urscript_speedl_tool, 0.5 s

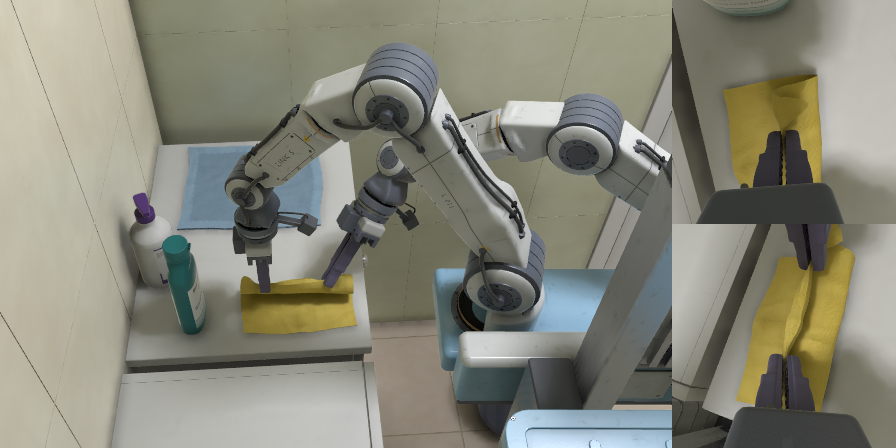R -14 985 771, -49 79 -38, -26 28 92, 3. L -126 985 760, 0 100 -1, -7 1 100, 3. Camera 1049, 0 74 67, 100 0 0

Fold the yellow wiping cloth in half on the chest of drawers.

speedl(in_tool([-0.014, -0.005, 0.027, 0.08, 0.04, -0.01]), a=5) # right
rq_move(238) # right
speedl(in_tool([0.000, -0.016, 0.030, 0.00, 0.00, 0.00]), a=5) # left
rq_move(239) # left
